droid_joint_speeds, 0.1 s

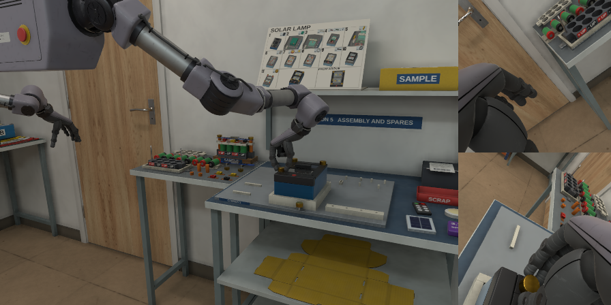R joints 21 45 60 77 -95 -99, 422 -534 129, -1 -1 -100, 19 98 -1, 17, tips 15 30 125, 22 63 126, 5 61 126, -11 40 66, -27 38 59. L joints -53 52 136 1 -46 51, 275 360 178, 0 0 -100, -100 0 0, 96, tips 15 12 123, 26 -105 124, 5 -106 125, -16 -106 122, -40 -102 103. Torso joints 569. Base. Camera -634 -919 451, 85 47 -23, 48 -88 -3

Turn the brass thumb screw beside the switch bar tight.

[-1.19, 0.50, 1.15, 0.29, 1.84, 2.17, 0.99, 0.004, 0.066, -0.020, -0.005, -0.035, -0.013, 0.000, -0.015, -0.023, 0.001, 0.003, -0.010, 0.001, 0.002, -0.010, 0.00, 0.00, 0.00, 0.00, 0.00, 0.00, 0.00, 0.000, 0.000, 0.000, 0.000, 0.000, 0.000, 0.000, 0.000, 0.000, 0.000, 0.000, 0.000, 0.000, 0.000, 0.000, 0.000, 0.000, 0.000, 0.00]
